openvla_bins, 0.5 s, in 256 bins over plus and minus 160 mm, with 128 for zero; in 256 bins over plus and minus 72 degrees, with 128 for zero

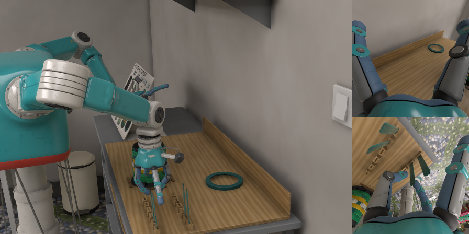R -60 195 1250, 5 95 29, -97 12 -22, 17, tips 0 -15 123, 96 0 109, 0 15 123, -95 0 110. L -61 -42 1814, 90 22 -38, -25 -46 -85, 126, tips 0 94 109, 92 0 111, 0 -94 110, -95 0 109. Base. Camera 1492, -4 -96 -29

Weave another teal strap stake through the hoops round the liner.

123 129 128 128 128 128 16 128 132 128 128 128 128 128 125 127 128 128 128 128 128 128 128 128 128 255 128 128 128 128 128 128 128 128 128 128 128 128 128 128 128
